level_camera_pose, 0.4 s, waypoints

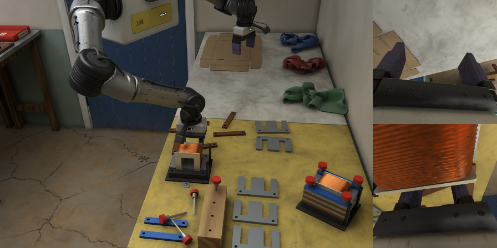R -11 746 1031, 0 100 0, -98 0 17, 50. L 226 614 1570, 0 100 0, -67 0 -74, 94. Base. Camera 793, -2 54 84, 100 4 0
R497687508500600500402500517050 L556654642500600500433500426094 B500500500

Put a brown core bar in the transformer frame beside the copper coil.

R492684518501600501414500550040
